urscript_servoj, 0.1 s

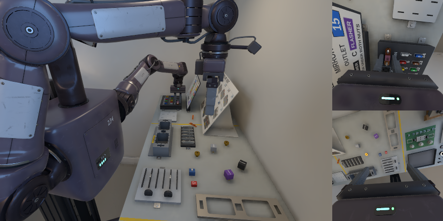R joints 166 -13 -139 70 -21 91 -159, 437 80 355, 0 0 -100, 0 -100 0, 110. L joints -14 115 -39 48 -62 53 -25, 229 795 52, 0 0 -100, -99 -15 0, 24. Torso joints 623. Base. Camera 420 -371 536, -21 88 -43, 97 23 -2
servoj([2.8974, -0.2248, -2.4242, 1.2286, -0.3742, 1.5826, -2.7704]) # right
rq_move(0) # right
servoj([-0.2525, 2.0104, -0.6769, 0.8397, -1.0740, 0.9335, -0.4325]) # left
rq_move(200) # left
set_torso([0.623])
set_base([0.000, 0.000, 0.0000])

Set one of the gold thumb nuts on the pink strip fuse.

servoj([-0.2455, 2.0118, -0.6797, 0.8436, -1.0770, 0.9305, -0.4337]) # left
set_base([0.000, 0.000, -0.0003])
